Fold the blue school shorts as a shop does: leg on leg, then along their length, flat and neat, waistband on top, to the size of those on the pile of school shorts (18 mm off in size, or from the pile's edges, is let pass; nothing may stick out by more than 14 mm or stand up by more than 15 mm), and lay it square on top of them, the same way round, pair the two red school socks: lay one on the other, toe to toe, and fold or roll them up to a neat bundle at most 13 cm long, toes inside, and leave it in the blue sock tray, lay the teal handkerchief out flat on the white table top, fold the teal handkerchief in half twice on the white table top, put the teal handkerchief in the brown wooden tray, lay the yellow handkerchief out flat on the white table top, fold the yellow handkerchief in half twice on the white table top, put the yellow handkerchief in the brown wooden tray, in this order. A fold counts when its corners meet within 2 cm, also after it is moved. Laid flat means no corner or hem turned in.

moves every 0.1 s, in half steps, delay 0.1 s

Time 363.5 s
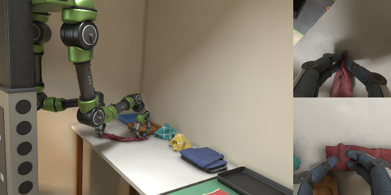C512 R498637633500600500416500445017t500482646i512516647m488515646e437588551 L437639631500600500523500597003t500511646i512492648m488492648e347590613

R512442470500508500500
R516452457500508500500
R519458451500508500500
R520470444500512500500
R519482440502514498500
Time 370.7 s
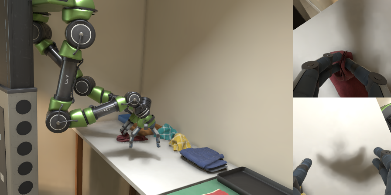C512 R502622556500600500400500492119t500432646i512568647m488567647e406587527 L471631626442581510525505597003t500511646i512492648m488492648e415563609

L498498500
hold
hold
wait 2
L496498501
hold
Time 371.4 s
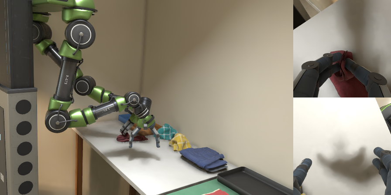C512 R502622556500600500400500492119t500432646i512568647m488567647e405587527 L471630626442581510525505597003t500511646i512492648m488492648e416562609

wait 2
L494494501
L488488500500500498500
L480482501499500496500
L472478500499500494500
L466478501499500494500
L462480502499500494500
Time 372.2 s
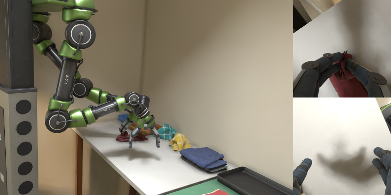C512 R502622556500600500400500492119t500432646i512568647m488567647e405587527 L469628626444582510525505597003t500511646i512492648m488492648e411567609

L460484502499500492500
L458488504499500492500
L458492504498500490500
L458494506498500490500
L458496506498500490500
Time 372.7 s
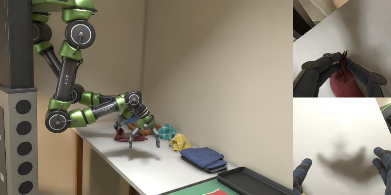C512 R502622556500600500400500492119t500432646i512568647m488567647e405587527 L461625627449585509525505597003t500511646i512492648m488492648e399576610

L458496506498500490500
L458496506498500490500
L458498506498500490500
L458502506498500490500
L458506506498500490500
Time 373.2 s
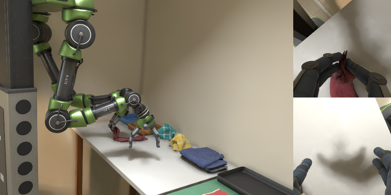C512 R502622556500600500400500492119t500432646i512568647m488567647e406587527 L453624628456589508526504597003t500511646i512492648m488492648e387582611

L460510506498500490500
L464512505499500492500
L484508502500500500500
R498498500 L506502497502500510500
L525494494502500516500
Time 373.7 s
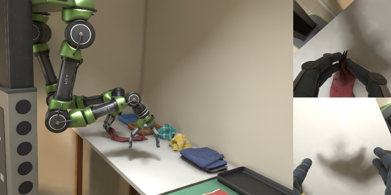C512 R502622556500600500400500492119t500432646i512568647m488567647e406587527 L446627629461592507526503597003t500511646i512492648m488492648e377586612

L535492493503500518500
L537494492502500516500
L537498492502500514500
L535504493502500510500
L533508493501500508500
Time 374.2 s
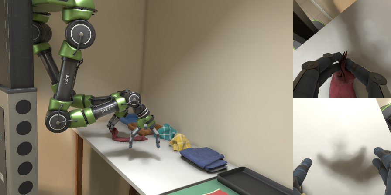C512 R502622556500600500400500492119t500432646i512568647m488567647e406587527 L452626628451586509525505597003t500511646i512492648m488492648e389581611

L532514495501500506500
L530518495501500506500
L522520499501500504500
L514518500
L504512499500500502500
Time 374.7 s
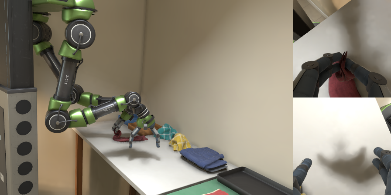C512 R502622556500600500400500492119t500432646i512568647m488567647e406587527 L460629627446583510525505597003t500511646i512492648m488492648e399575610

L500504500
hold
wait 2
Lt500489495i500509496m500508496
Lt500504499i500494499m500494499
Lt500520500i500479500m500479500
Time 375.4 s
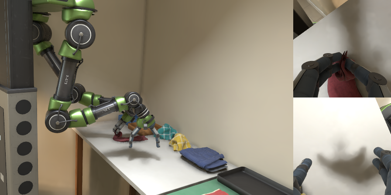C512 R502622556500600500400500492119t500432646i512568647m488567647e406587527 L460630627445583510525505597003t500511646i512492648m488492648e401574610

Lt500525500i500475499m500475500
Lt500520499i500479499m500479499
Lt500510499m500488499
hold
Li500498500m500498500
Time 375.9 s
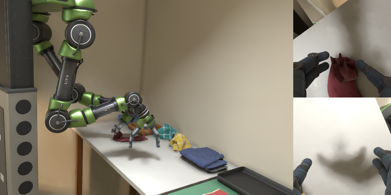C512 R502622556500600500400500492119t500432646i512568647m488567647e406587527 L460630627445583510525505597053t500536645i512466647m488466647e401574610

hold
hold
hold
hold
hold
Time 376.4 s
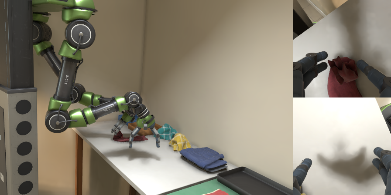C512 R502622556500600500400500492119t500432646i512568647m488567647e406587527 L460630627445583510525505597056t500537645i512464646m488464646e401574610

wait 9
L496492501501500494500
L492482501500500488500
L486470502499498480500
L480462503496498476500
L474458504496496472500
L470458505495496470500
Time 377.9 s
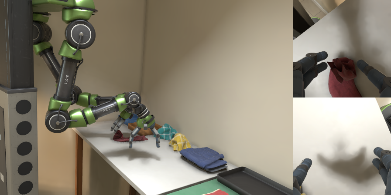C512 R502622556500600500400500492119t500432646i512568647m488567647e406587527 L459627627453588509525503597056t500537645i512464646m488464646e395578610

L466460503495496470500
L464462503498496472500
L468468503499496478500
L474476502498496484500
hold
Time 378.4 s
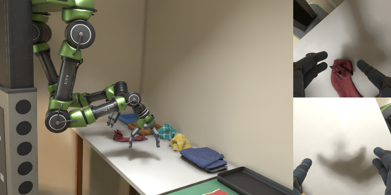C512 R502622556500600500400500492119t500432646i512568647m488567647e406587527 L453618628473596505522501597056t500537645i512464646m488464646e381585611

L492494499499500496500
hold
hold
hold
hold
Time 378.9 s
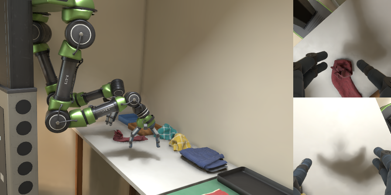C512 R502622556500600500400500492119t500432646i512568647m488567647e406587527 L452617628476597505522501598056t500537645i512464646m488464646e378585612

L494502501500498498500t500496500i500504500m500504500
L490504502500496498500t500488500i500512500m500512500
L486508500499494496500i500512500m500512500
L482512499499494496500t500488500i500512500m500512500
L478514499499492494500t500488500i500512500m500512500
L478516499499492494500t500498500i500502500m500502500
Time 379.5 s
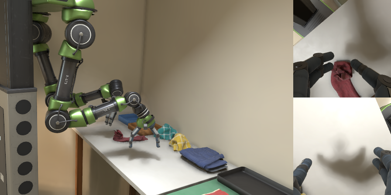C512 R502622556500600500400500492119t500432646i512568647m488567647e406587527 L450619628478598504519501598028t500523645i512478647m488478647e376586612

L480514499501492492500t500495499i500505499m500505499
L480516499501492494500t500499500i500501500m500501500
L482518499501490492500t500495499i500504499m500504499
L484518498499490492500t500498500i500502500m500502500
L486522498499490492500
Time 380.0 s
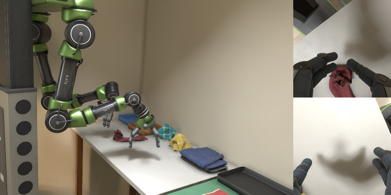C512 R502622556500600500400500492119t500432646i512568647m488567647e406587527 L446622628483599502512500599016t500517645i512484646m488484646e370588612

L492522499499492494500t500495498i500504499m500504499
L494524499t500500501i500501500m500501500
L498524500t500497499i500503499m500503499
L500524500t500501501i500500501m500500501
L502522500t500497499i500503500m500503500
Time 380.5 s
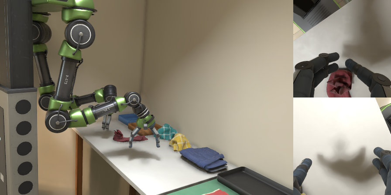C512 R502622556500600500400500492119t500432646i512568647m488567647e406587527 L445627627486599501508500600010t500514644i512486646m488487646e367588612

L502518498t500500501i500499500m500499500
L502514498t500502501i500499500m500499500
hold
Li500499501m500499501
hold
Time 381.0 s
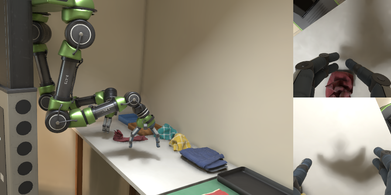C512 R502622556500600500400500492119t500432646i512568647m488567647e406587527 L446631627486599501508500600012t500515645i512486646m488486646e367588612

hold
L502500500
L508500499
L516500498
L522500499
L526500498
L528500498
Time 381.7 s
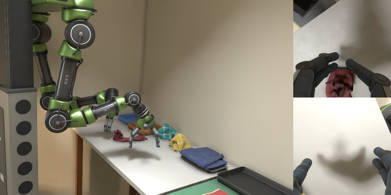C512 R502622556500600500400500492119t500432646i512568647m488567647e406587527 L448631627486599501508500600013t500516645i512485647m488486647e369588612

L528500498
L526502498
L526502498
L526502498
L528500500
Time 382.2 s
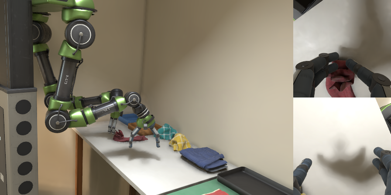C512 R502622556500600500400500492119t500432646i512568647m488567647e406587527 L454632627486599501508500600013t500516645i512485647m488486647e375586612

L528500500
L528500500
L526500500
L526500500
L526500500
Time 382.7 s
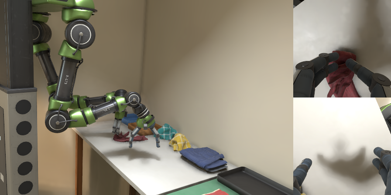C512 R502622556500600500400500492119t500432646i512568647m488567647e406587527 L461632627486599501508500600013t500516645i512485647m488486647e381584612

L528502500
L528502500
L526504500
L526502500
L526504500
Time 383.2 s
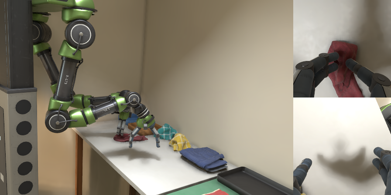C512 R502622556500600500400500492119t500432646i512568647m488567647e406587527 L467633627486599501508500600013t500516645i512485647m488486647e387582612

L526504500
L522504501
L516502502
hold
hold
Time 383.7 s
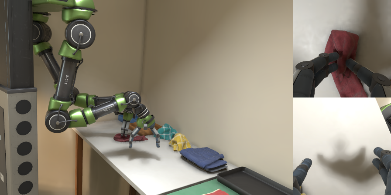C512 R502622556500600500400500492119t500432646i512568647m488567647e406587527 L473634627486599501508500600013t500516645i512485647m488486647e393579611

hold
L500506500
L502512500
L504518499
L504518499
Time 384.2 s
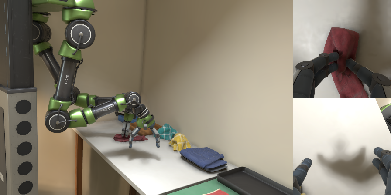C512 R502622556500600500400500492119t500432646i512568647m488567647e406587527 L474635627486599501508500600013t500516645i512485647m488486647e394579612

L504520499
L502518500
hold
L500504500
hold
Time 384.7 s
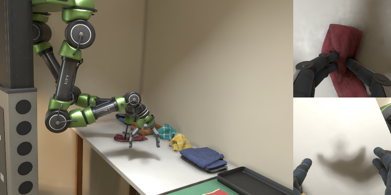C512 R502622556500600500400500492119t500432646i512568647m488567647e406587527 L475639627486599501508500600013t500516645i512485647m488486647e395578611

L498500500
hold
L496496501
L496476501
L498452500
L498434500
L498432500
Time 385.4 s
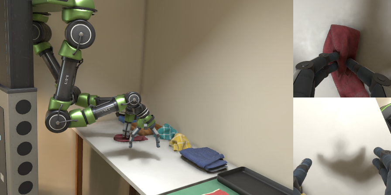C512 R502622556500600500400500492119t500432646i512568647m488567647e406587527 L475634627486599501508500600013t500516645i512485647m488486647e395578611

L498452500
hold
hold
hold
hold
R499494506500496500500t500508500i500492500m500492500 L489484508502500498500
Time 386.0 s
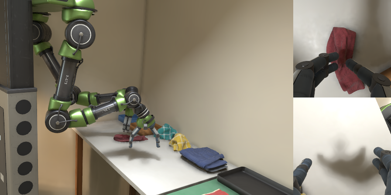C512 R502622556500600500400500492119t500432646i512568647m488567647e406587527 L475627627486599501508500600013t500516645i512485647m488486647e395578611

R502490516500492500500t500511500i500488500m500489500 L479470519503498495500
R506486540500486500500t500511500i500489500m500489500 L461454538505498491500
R506486564500484500500t500510500i500489500m500489500 L448446556504496489500
R505488586500482500500t500511500i500489500m500489500 L438448568506496487500
R503492599500482500500t500511500i500489500m500489500 L432454575504496489500
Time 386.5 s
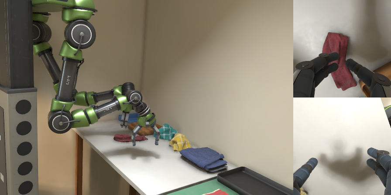C512 R503620562500600500401500485092t500445646i512554647m488554647e409588527 L470621632490599503507497600013t500516645i512485647m488486647e389581613

R502496605500480500500t500510500i500489500m500489500 L432464575503496491500
R500498607500478500500t500511500i500488500m500488500 L436472572501498494500
R496500608500478500500t500511500i500488500m500488500 L441480568499498496500
R492500608502480500500t500512500i500488500m500488500 L445484563497498496500
R490500609502482500500t500512500i500488500m500488500 L448486560
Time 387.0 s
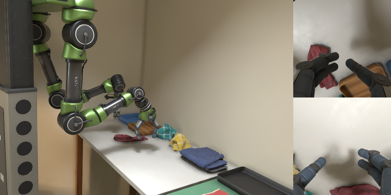C512 R504620584500600499404500471058t500462646i512537647m488536647e421590530 L457613648497600504504496600013t500516645i512485647m488486647e377586617

R488502607502484500500t500503499i500497499m500497499 L450488556498500498500
R488502607502484500500t500507498i500494499m500494499 L452488556498500498500
R486504607502486500500t500502500i500499500m500499500 L454490554
R486502607502486500500t500506499i500496499m500496499 L455492553498498498500
R486504607500488500500t500501500i500498500m500499500 L455494553
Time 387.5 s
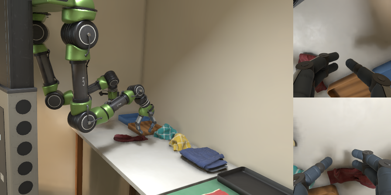C512 R502620607500600500409500459036t500473645i512526646m488526646e431590539 L447611661499600502503498600013t500516645i512485647m488486647e370587619

R486504607500488500500t500503500i500498500m500497500 L455494553498500498500
R488504605500488500500t500499501i500500501m500500501 L455494551498500498500
R489502591502490500500t500503500i500498500m500498500 L462496542
R490500568502492500500t500499500i500500501m500501500 L471498533
R494500539 L483498519
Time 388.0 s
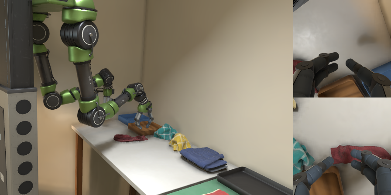C512 R500622630500600499413500451032t500476645i512524646m488524647e438588552 L438609672500600500503500600013t500516645i512485647m488486647e366588621

Ri500501500 L491498507
hold
hold
hold
hold
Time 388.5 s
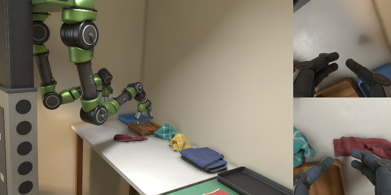C512 R499622635500600500414500449033t500475645i512525647m488525646e439587555 L436610674500600500503500600013t500516645i512485647m488486647e365588621

hold
L500498498
L502498498
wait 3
R502516500500500502500
R504532501498500502500
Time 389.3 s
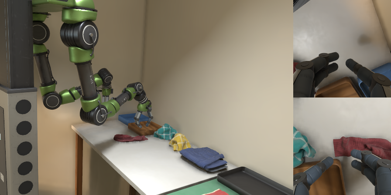C512 R499622635501600500414500449033t500475645i512525647m488525646e439587555 L436609674500600500503500600013t500516645i512485647m488486647e365588621

R507544505499502504500
R505546505
R505546507498502502500
R505544505498502502500
R505530503
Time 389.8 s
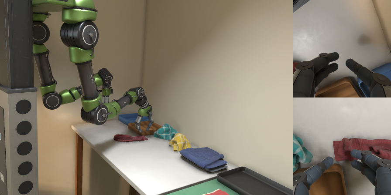C512 R501630636498600499413498450033t500475645i512525647m488525646e440586556 L436609674500600500503500600013t500516645i512485647m488486647e365588621

hold
hold
R498500498
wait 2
R498502498
R498508498
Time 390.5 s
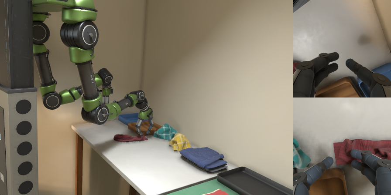C512 R501634637497600498413497451033t500475645i512525647m488525646e441586557 L436609674500600500503500600013t500516645i512485647m488486647e365588621

R498514498
R500520498
R500522500
R500524500500500500500
R498520498
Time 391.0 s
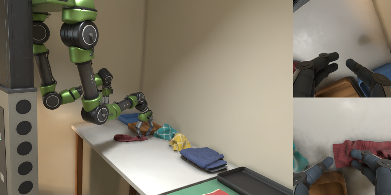C512 R501638637497600498413497451033t500475645i512525647m488525646e441586556 L436609674500600500503500600013t500516645i512485647m488486647e365588621

R498514498
R498508498
hold
hold
R500504498
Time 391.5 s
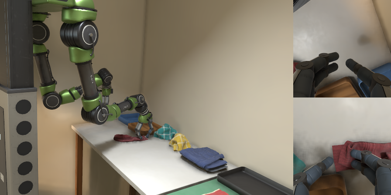C512 R501640637497600498413497451033t500475645i512524646m488524646e441586556 L436609674500600500503500600013t500516645i512485647m488486647e365588621

Ri500501501
Rt500504500i500497501m500497501
R497504496m500496500
Rt500504500i500496500m500496500
R495504497t500504500i500495500m500495500
R495504497t500504500i500495500
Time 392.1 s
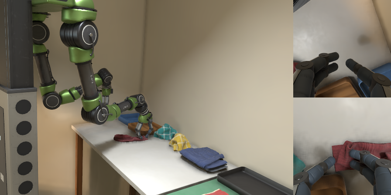C512 R501640637497600498413496451026t500479645i512521646m488521646e441586557 L436609674500600500503500600013t500516645i512485647m488486647e365588621

R495504497t500504500m500496500
R495504495t500504500i500496500m500496500
Rt500504500i500496500m500496500
R495504495t500504500m500496500
R495504497t500504501i500497501m500496501
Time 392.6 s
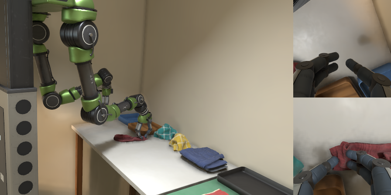C512 R500640636497600498413496451013t500485645i512515646m488515646e440586556 L436609674500600500503500600013t500516645i512485647m488486647e365588621

R495504497t500504500i500497501m500496501
R495504497t500505500i500497501m500496500
Rt500506500i500496501m500495500
R497504496t500505500i500496500m500495500
Rt500506500i500496500
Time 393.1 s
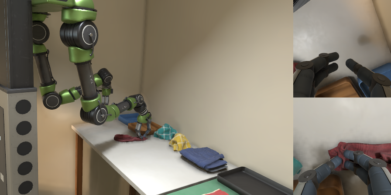C512 R499640636497600498413497451002t500491646i512511646m488510646e440587555 L436609674500600500503500600013t500516645i512485647m488486647e365588621

Rt500506499i500495500m500495500
Rt500505499m500494500
Rt500504498i500499499m500498499
Rt500510496i500494498m500494497
Rt500515493i500490496m500489495
R500506498t500518491i500487495m500486494
hold
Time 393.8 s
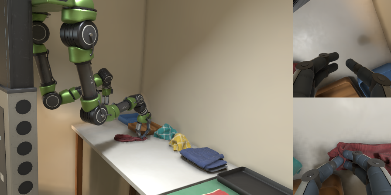C512 R499640636497600498413497451000t500494646i512509647m488508647e440587555 L436609674500600500503500600013t500516645i512485647m488486647e365588621

hold
R497496496
R493486493502500498500
R491476493501502496500
R489470494503502495500
R487466494
R487468494502502498500
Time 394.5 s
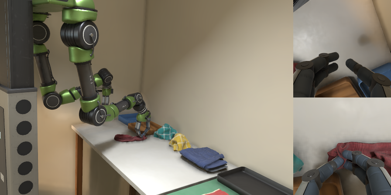C512 R499637635499600499413498451000t500495646i512509647m488508647e438587554 L436609674500600500503500600013t500516645i512485647m488486647e365588621

R491478495502502498500
hold
hold
hold
R495492497501500496500
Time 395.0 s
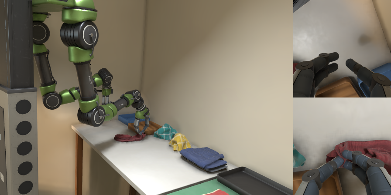C512 R497633634500600500412500452000t500495646i512509647m488508647e437588552 L436609674500600500503500600013t500516645i512485647m488486647e365588621

R489484496505502491500
R480478491508504485500
R474474488511506480500
R470476486511508478500
R468478487511510478500
